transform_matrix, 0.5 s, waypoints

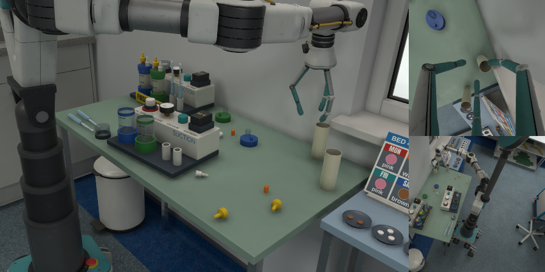R 677 -421 954, 10 2 -99, 66 -75 5, 62, tips 0 -37 200, 32 19 199, -33 19 200. Base. Camera -241 -1096 1394, 55 72 -44, 80 -59 3
matrix: 0.741 0.664 0.099 0.677 0.666 -0.746 0.021 -0.421 0.088 0.050 -0.995 0.954; gripper: 0.062; thumb: 0.000 -0.037 0.200; index: 0.032 0.019 0.199; middle: -0.033 0.019 0.200
base: 0.000 0.000 0.000

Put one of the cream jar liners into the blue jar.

matrix: 0.714 0.691 0.114 0.702 0.694 -0.720 0.011 -0.436 0.089 0.071 -0.993 0.940; thumb: 0.000 -0.037 0.199
base: 0.000 0.001 0.000
